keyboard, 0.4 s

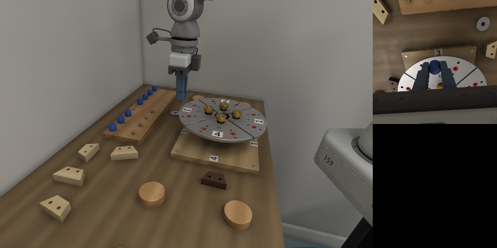R -1 242 575, 0 100 0, 24 0 97, 20. Base. Camera 388, 3 51 86, 100 -6 0

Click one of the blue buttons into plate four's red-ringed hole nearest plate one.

> d76 r3 s64 x20
